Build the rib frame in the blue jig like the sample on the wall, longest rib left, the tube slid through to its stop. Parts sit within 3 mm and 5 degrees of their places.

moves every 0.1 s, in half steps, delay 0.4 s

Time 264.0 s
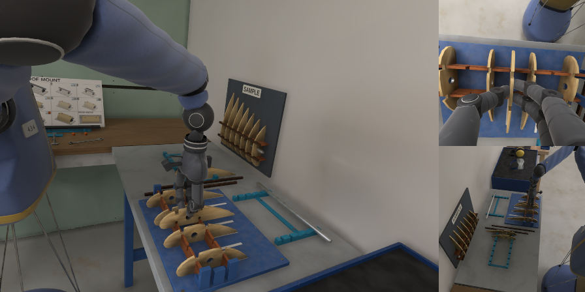C519 R490605413498600504453496588000t500487676i515510677m485509678e456492310

R497510500
R496504502
hold
hold
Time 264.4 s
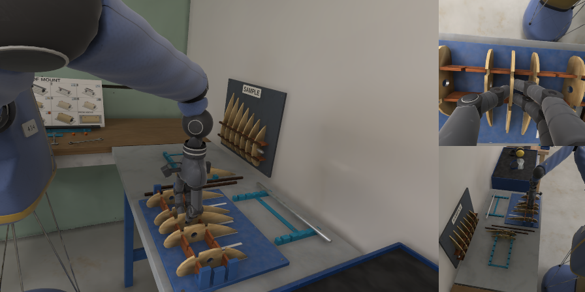C519 R489609413498600504453496588000t500487676i515510677m485509678e457493310

hold
Rt500511496i500492497m500490496
Rt500499500i500499500m500499500
Rt500498500i500501500m500501500
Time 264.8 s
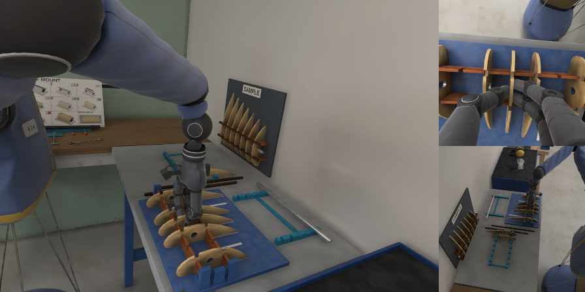C519 R489610413498600504453496588000t500487676i515510678m485510678e458494310

R499498502t500498500i500503500m500503500
Rt500497500i500504500m500504500
Rt500495500i500507500m500507500
hold
Rt500498500
hold
Rm500501500
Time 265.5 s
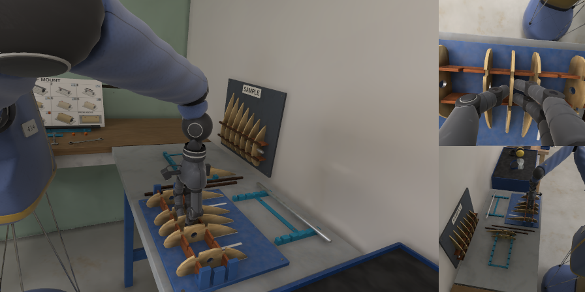C519 R489610413498600504453496588006t500484676i515513678m485512678e458494311

R497486500
R497466500
R496450509e487478501
R496446522
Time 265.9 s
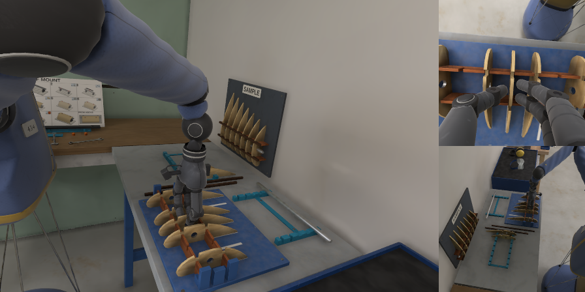C519 R489610413498600504453496588015t500480676i515518678m485518678e458494311

R496458542
R498478560
R495492581e537476567
R494498600e544474585
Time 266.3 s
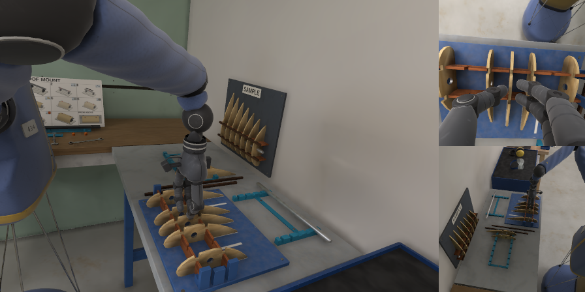C519 R489603414499600504453496588016t500480676i515518678m485518678e456491310

R492498611e547478594
R493498614e545484598
R493496614e540488597
R493496614e539492598
